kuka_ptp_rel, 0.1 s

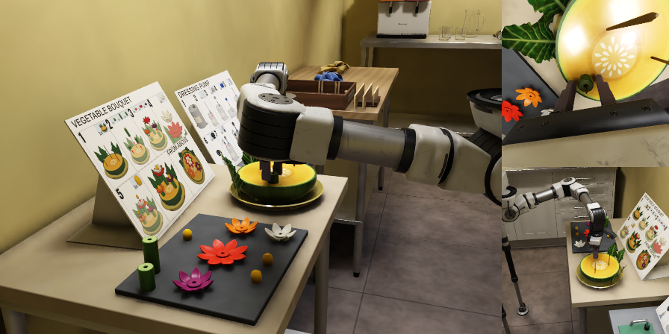R joints -31 100 87 101 80 91 119, 716 -178 86, 0 0 -100, -17 -99 0, 38. Torso joints 572. Base. Camera 255 797 494, 44 -83 -34, -89 -46 -2

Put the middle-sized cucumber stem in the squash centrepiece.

PTP_REL {A1 -1.70, A2 0.87, A3 -1.36, A4 -0.05, A5 -1.16, A6 1.13, A7 1.40}
GRIP(42.2)
